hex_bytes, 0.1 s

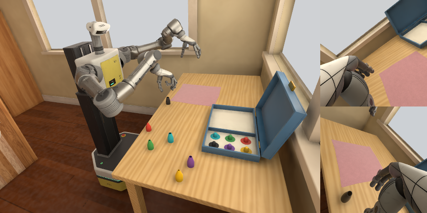R -2 466 1003, 0 100 0, 96 0 27, 50, tips 13 17 134, 26 83 135, 6 84 135, -11 44 72. L 181 356 1282, 0 100 0, -94 0 34, 104, tips 9 10 133, 25 -112 135, 6 -113 135, -11 -113 131. Base. Camera 601, -5 51 86, 100 9 0

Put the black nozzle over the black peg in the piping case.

89D8488AD7FC80179693E7F578880D80D83080080082A80D8007F381A800800800800800800000800800800800800800800800800800800800800800800
